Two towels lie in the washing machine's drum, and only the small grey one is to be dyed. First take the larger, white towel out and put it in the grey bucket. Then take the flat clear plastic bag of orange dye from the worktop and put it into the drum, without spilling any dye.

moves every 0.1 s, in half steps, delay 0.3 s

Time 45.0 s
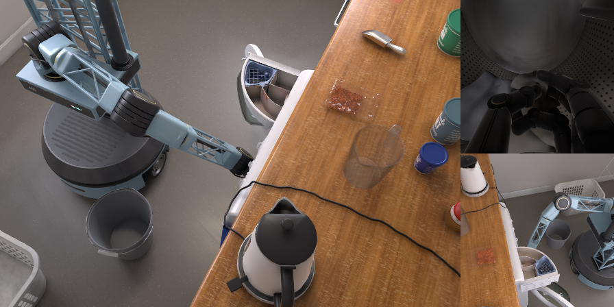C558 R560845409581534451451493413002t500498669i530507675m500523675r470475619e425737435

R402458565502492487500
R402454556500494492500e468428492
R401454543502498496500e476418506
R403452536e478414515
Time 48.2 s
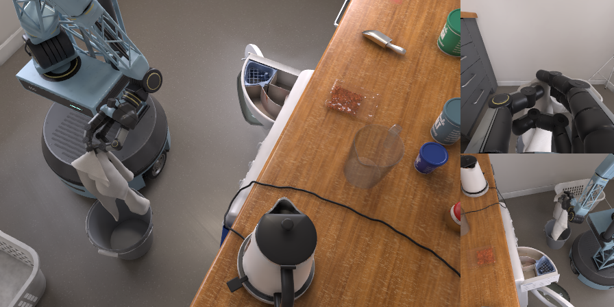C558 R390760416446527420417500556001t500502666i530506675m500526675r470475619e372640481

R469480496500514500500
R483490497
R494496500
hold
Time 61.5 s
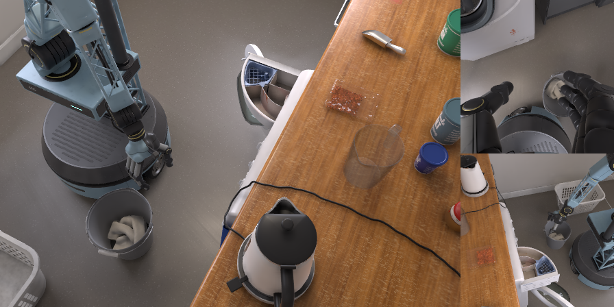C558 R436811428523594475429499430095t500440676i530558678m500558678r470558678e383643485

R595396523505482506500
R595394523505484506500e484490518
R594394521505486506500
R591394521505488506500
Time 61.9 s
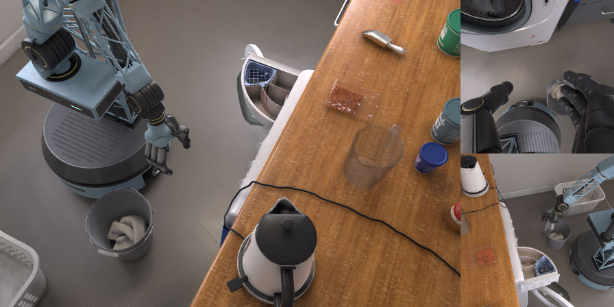C558 R455789433521596483441499420095t500440676i530558678m500558678r470558678e378639496

R593394523504488504500e504500499
R594394519503488503500e507504493
R593394512501490499500e510506490
R593394512499490496500e514508492
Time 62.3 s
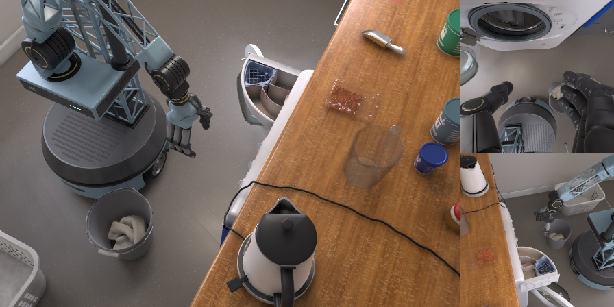C558 R474766438518598488449499414095t500440676i530558678m500558678r470558678e377638498

R593394506497492491500e515508489
R593394503495494489500e517510489
R591396497495494486500e516510488
R589396493492494483500e516508488
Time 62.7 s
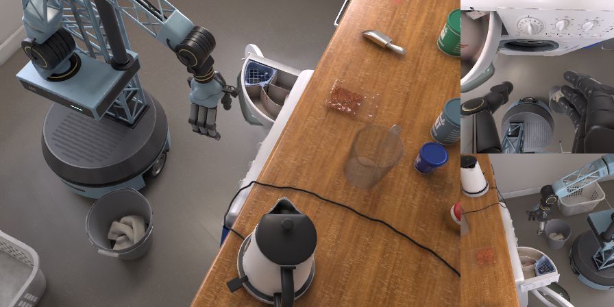C558 R493744440521597489455499411095t500440676i530558678m500558678r470558678e380639496

R584402490492496480500e517508492
R580412491492496480500
R570422492494496481500
R560430491493498484500e516510488
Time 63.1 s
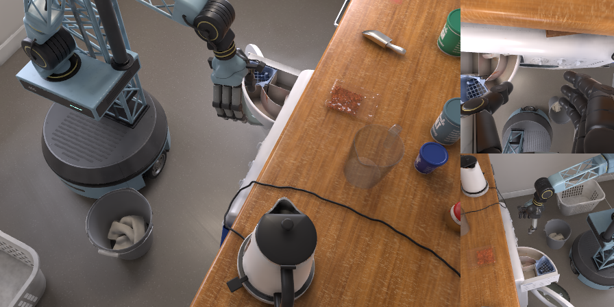C558 R512722439531594485458499409095t500440676i530558678m500558678r470558678e384641494

R550442492495500486500
R540454493495500489500
R523474498496498493500
hold
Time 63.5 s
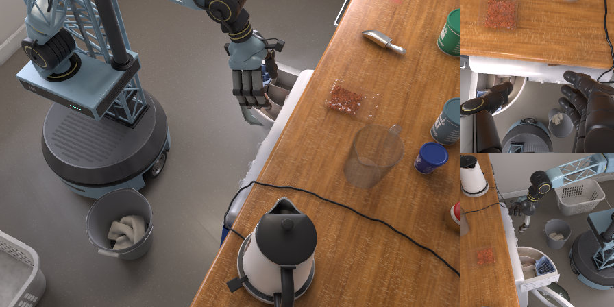C558 R525707437541589482459500409095t500440676i530558678m500558678r470558678e388644492

hold
R500500500
Rm500501500
Rt500495501i500510500m500505501r500510500
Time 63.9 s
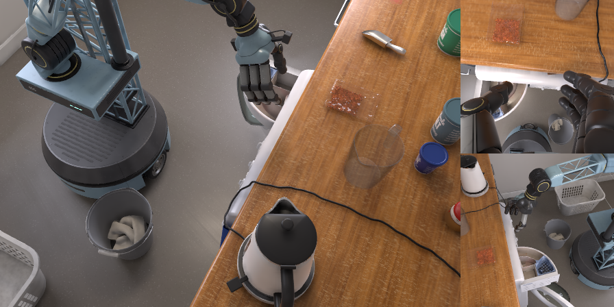C558 R528703437544588480460499408095t500440676i530558678m500558678r470558678e389644492

Rt500484503i500527498m500516502r500527498
Rt500475501i500552487m500525501r500552487
Rt500474499i500548483m500525499r500548483
Rt500482497m500516498
Ri500513491r500514491
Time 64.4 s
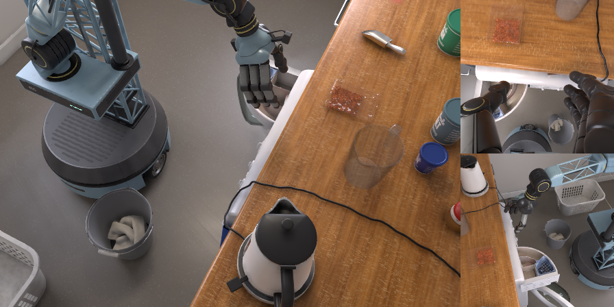C558 R528703437544588480460499408126t500425679i530588676m500574680r470588676e389644492

Ri500507495
Ri500505497r500505496
R504500502t500501500i500505496m500498500r500505496
R530500505499500496500t500505500m500495500
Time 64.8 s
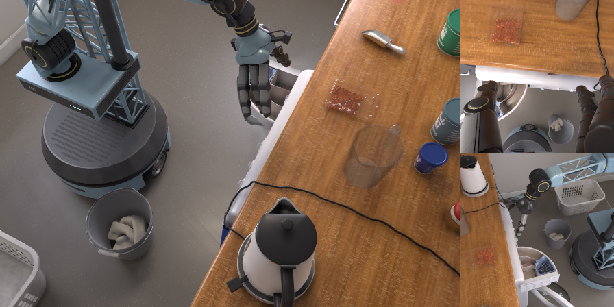C558 R528703437544588480460499408152t500408676i530619661m500590678r470620661e389644492

R561502509496498493500t500508500m500492500
R589506513495498489500t500510500m500491500e551532485
R604506515492498486500t500510499m500490499e561542481
R611506514491498484500t500509499m500492499
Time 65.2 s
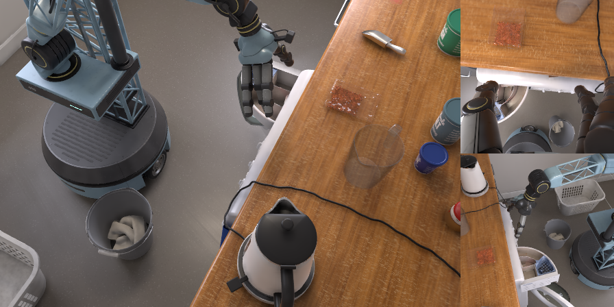C558 R534703438546586480461499408148t500413676i530624657m500585679r470625657e393646491

R616506515491498484500t500504502i500498502m500490502r500497502
R610506515491500484500t500495500i500501500m500499500r500500501
R601504515491500484500t500498500m500500499
R590502514491500484500t500503499m500502499
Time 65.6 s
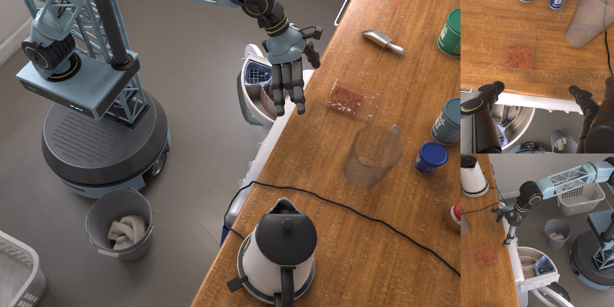C558 R557705440554581476462498408126t500423676i530624657m500573678r470624657e408657489

R580502513491500487500t500507501i500499501m500492501r500499501
R569502509493500490500t500518502i500495504m500473502r500494505
R556502508495500491500t500500499i500499500m500501500r500501500
R531500504t500497498i500501499m500511498
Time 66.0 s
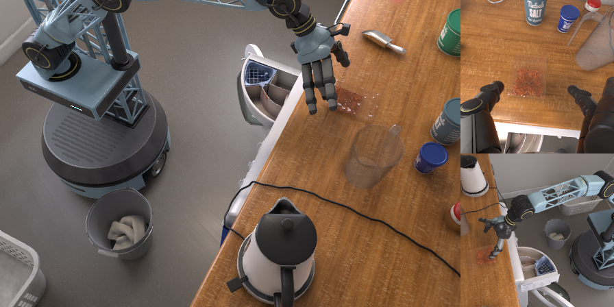C558 R576706443560574471461495408124t500424677i530625657m500571678r470624657e423669490

R510498502
hold
Rm500502500
hold
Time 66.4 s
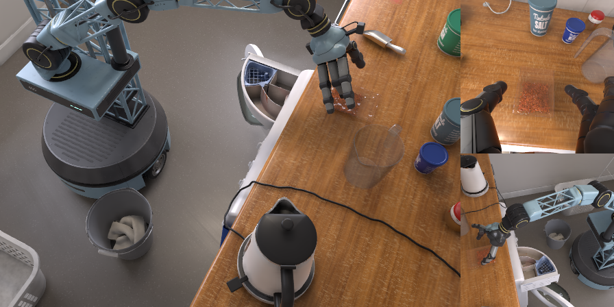C558 R584706444563572469461495408123t500425676i530624657m500571678r470624657e429676491

R501500499t500501500m500499500
R519512491500500497500t500498500m500501500
R537526481499500496500
R549534476m500502500
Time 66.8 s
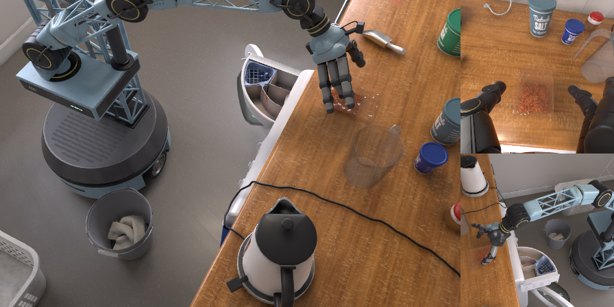C558 R584706444563571469461495408124t500426676i530625657m500573678r470625657e429676491

R549532476497500497500
R540532482499500496500
R530532485499500496500
R517528489
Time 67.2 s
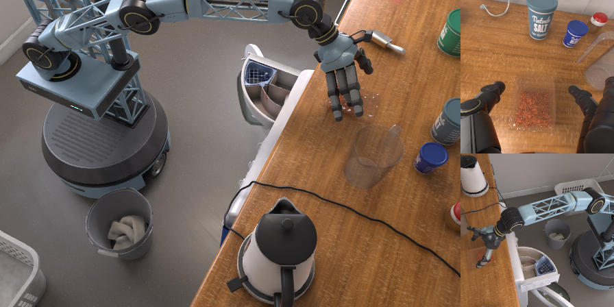C558 R592712439564570469461495408127t500424676i530625657m500574678r470625657e439691489

R510530493
R507528496499500499500
R503526497
R501516499
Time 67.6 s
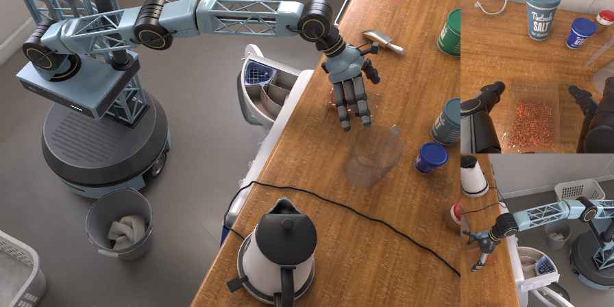C558 R597719437565569469461495408127t500424676i530625657m500574678r470625657e443699488

hold
hold
hold
hold
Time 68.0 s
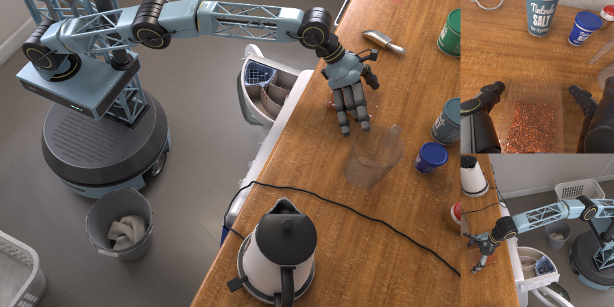C558 R597722436566569468461495408127t500424676i530625657m500574678r470625657e442698488

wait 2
R500500500
R500504500
R499510501
R499510501
R499510501
R500512500
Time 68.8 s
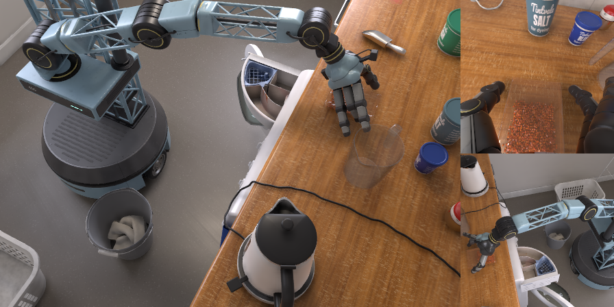C558 R598723437565569469461495408127t500424676i530625657m500574678r470625657e442697488

R499510499
R499498501
R499498501
hold
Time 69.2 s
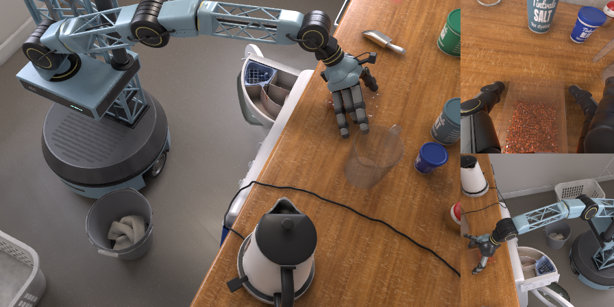C558 R598725437566569469461495408128t500423676i530625657m500574678r470625657e441696488

hold
R500498500
hold
hold
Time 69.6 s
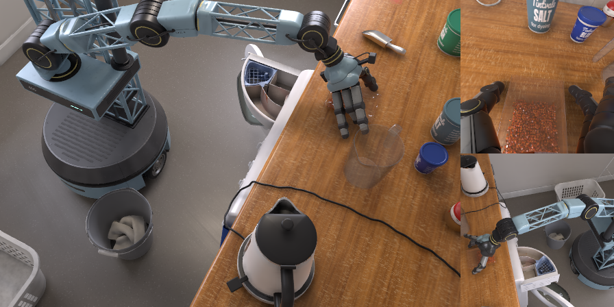C558 R597725437566569469461495408128t500423675i530625657m500574678r470625657e441696488

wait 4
Rt500504500m500498500
Rt500507500m500495500
Rm500495500
Rm500495500
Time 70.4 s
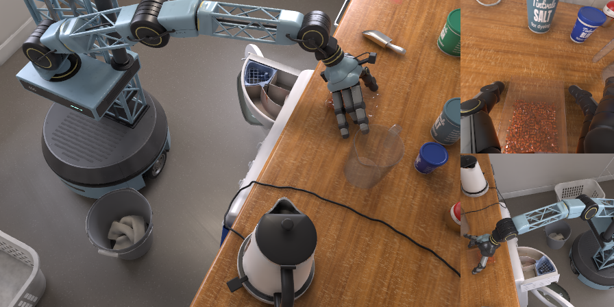C558 R598725437565569468461495408128t500423675i530625657m500574678r470625657e442696488

Rm500495500
Rm500495500
Rt500503500m500495500
Rt500504500m500495500
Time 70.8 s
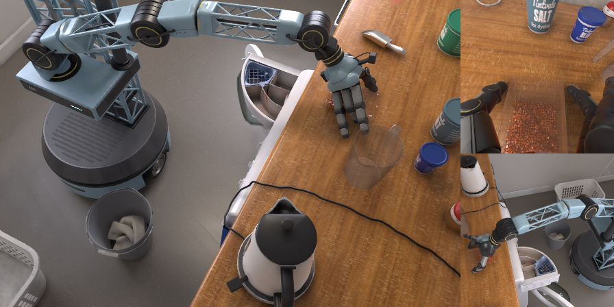C558 R598725437565569468461495408116t500429675i530625657m500568678r470625657e442696488

Rt500504500m500495500
Rt500504500m500494500
Rt500504500m500494500
Rt500504500m500495500
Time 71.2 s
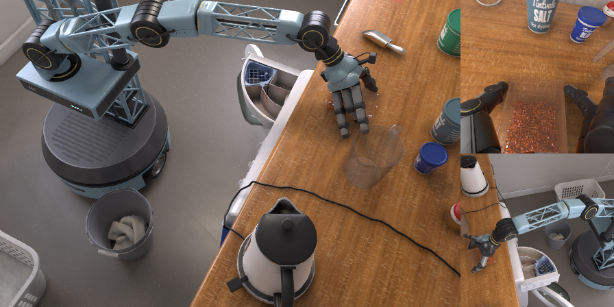C558 R598725437565569468461495408107t500432675i530625657m500562678r470625657e442696488

Rt500504500m500495500
Rt500504500m500495500
Rt500504500m500495500
Rt500505500m500495500
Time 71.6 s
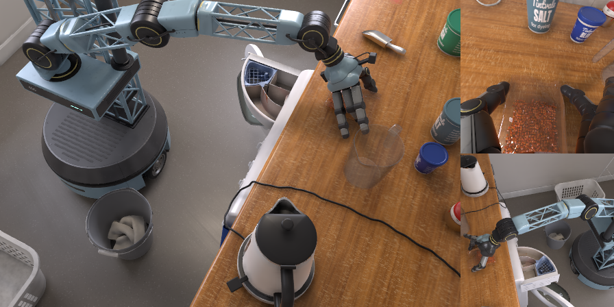C558 R598725437565569468461495408097t500436675i530625657m500556678r470625657e442696488

Rt500505500m500495500
Rt500505500m500495500
Rt500504500m500495500
Rt500505500m500495500
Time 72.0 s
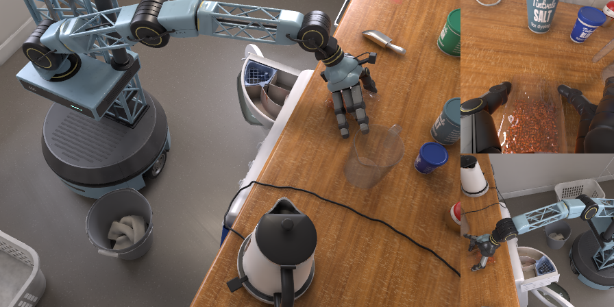C558 R598725437565569468461495408086t500440675i530625657m500550678r470625657e442696488

Rt500505500m500495500
Rt500506500m500495500
Rt500505500m500495500
Rt500505500m500495500
